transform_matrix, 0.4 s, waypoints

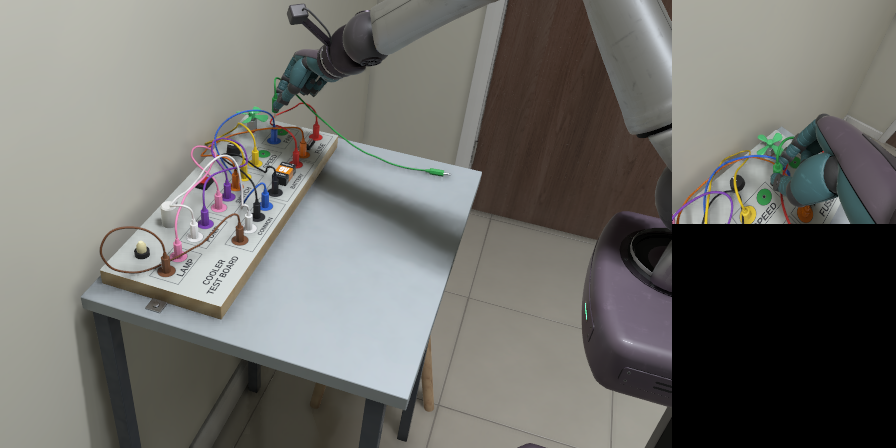R 699 -231 950, 50 23 -83, 41 -91 -1, 0, tips 15 36 124, 16 57 125, 7 45 63, -10 43 56, -22 42 51. Base. Camera 288 787 1534, 22 -76 -61, -94 -32 7
matrix: 0.762 0.411 0.501 0.699 0.340 -0.912 0.231 -0.231 0.552 -0.006 -0.834 0.950; gripper: 0.000; thumb: 0.015 0.036 0.124; index: 0.016 0.057 0.125; middle: 0.007 0.045 0.063; ring: -0.010 0.043 0.056; little: -0.022 0.042 0.051
base: 0.000 0.000 0.000

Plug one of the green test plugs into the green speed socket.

matrix: 0.752 0.422 0.506 0.702 0.351 -0.907 0.233 -0.232 0.557 0.002 -0.830 0.941; thumb: 0.017 0.043 0.122; index: 0.017 0.051 0.123; middle: 0.007 0.045 0.064; little: -0.021 0.041 0.052
